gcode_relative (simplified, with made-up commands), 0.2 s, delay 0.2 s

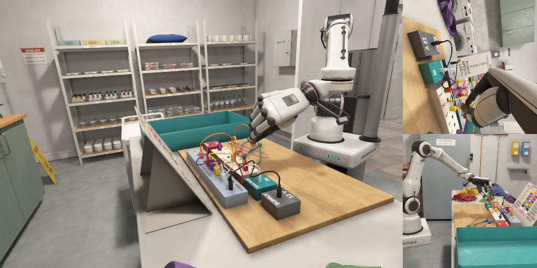R 663 61 158, 13 -69 -72, 99 1 17, 1, tips 22 50 177, 23 80 178, 9 64 89, -15 61 80, -31 59 72. Base. Camera 1194 536 388, -53 -80 -29, -82 57 -6

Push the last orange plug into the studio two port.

G91 G1 X3.6 Y-3.6 Z-10.2 A-4.8 B2.1 C-5.1 S0.0
